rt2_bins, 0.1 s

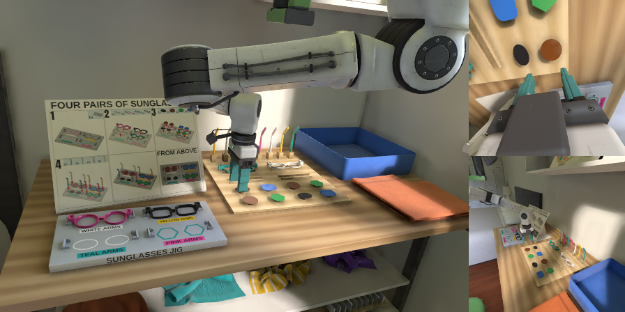R 671 182 76, 0 0 -100, -99 -14 0, 54. Base. Camera -172 419 508, 90 -23 -37, -21 -97 9

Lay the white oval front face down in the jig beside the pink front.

0 141 114 128 128 128 128 107 128 128 128
